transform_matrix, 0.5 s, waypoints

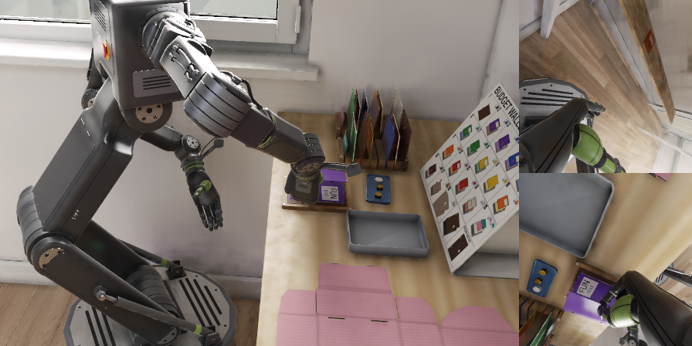R 331 -334 852, 60 76 -27, -24 -15 -96, 0, tips 16 41 124, 17 53 126, 6 46 62, -10 43 56, -22 42 51. L 175 -23 607, -40 -91 -8, -52 16 84, 96, tips 15 12 123, 21 -106 124, 4 -106 125, -13 -107 122, -28 -104 102. Base. Camera -338 -1427 1616, 37 78 -51, 91 -41 3
right matrix: 0.767 -0.236 0.597 0.331 -0.636 -0.154 0.756 -0.334 -0.086 -0.959 -0.269 0.852; gripper: 0.000; thumb: 0.016 0.041 0.124; index: 0.017 0.053 0.126; middle: 0.006 0.046 0.062; ring: -0.010 0.043 0.056; little: -0.022 0.042 0.051
left matrix: 0.755 -0.522 -0.397 0.175 -0.374 0.155 -0.914 -0.023 0.539 0.839 -0.078 0.607; gripper: 0.096; thumb: 0.015 0.012 0.123; index: 0.021 -0.106 0.124; middle: 0.004 -0.106 0.125; ring: -0.013 -0.107 0.122; little: -0.028 -0.104 0.102
base: 0.000 0.000 0.000

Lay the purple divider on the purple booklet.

right matrix: 0.766 -0.235 0.598 0.332 -0.637 -0.152 0.756 -0.332 -0.087 -0.960 -0.266 0.843; thumb: 0.017 0.052 0.120; index: 0.018 0.042 0.122; ring: -0.011 0.042 0.056; little: -0.021 0.041 0.051
left matrix: 0.755 -0.521 -0.397 0.175 -0.374 0.155 -0.914 -0.023 0.538 0.839 -0.078 0.607
